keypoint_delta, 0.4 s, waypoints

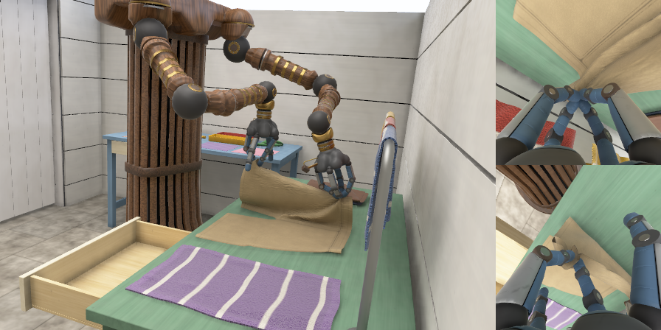R 73 332 1540, 0 100 0, 91 0 -42, 1, tips 0 -23 178, 115 0 177, 0 -2 178, -116 0 177. L 375 399 1387, 39 92 -6, -85 38 37, 4, tips 0 14 175, 8 2 172, 0 -9 173, -11 0 174. Base. Camera 1343, 2 22 98, 100 -7 0

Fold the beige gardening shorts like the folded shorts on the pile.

R478496453505501499497501503t500522487i501500500m500465473r500500500 L483502472513494498505496501t500484490i480498486m500521485r524501483 B500500500
